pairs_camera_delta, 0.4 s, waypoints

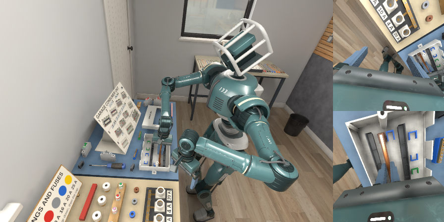R -37 246 1056, -15 89 44, -99 -13 -7, 11. L 68 273 747, -6 82 57, -64 -47 61, 110. Base. Camera 847, 6 -81 -58

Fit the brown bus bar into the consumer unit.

R: position x=-1 y=+6 z=+5 grip=-11 | L: position x=+0 y=+0 z=+0 | base forward=+0 left=+0 turn_left=+0.0
